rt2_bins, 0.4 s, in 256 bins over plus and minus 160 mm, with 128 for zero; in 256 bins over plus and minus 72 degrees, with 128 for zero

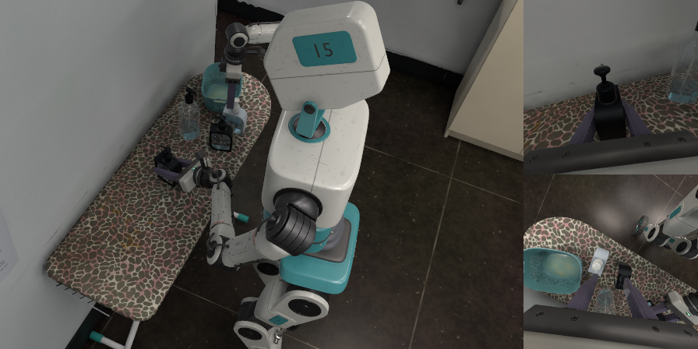R 366 -412 895, 1 4 -100, -24 97 4, 61. L 521 -166 751, 86 -31 -41, -34 -94 0, 50. Base. Camera 48 920 2207, 8 -62 -78, -96 -25 10

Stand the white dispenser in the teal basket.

0 121 97 123 125 129 145 134 128 128 128 128 128 128 86 128 128 128
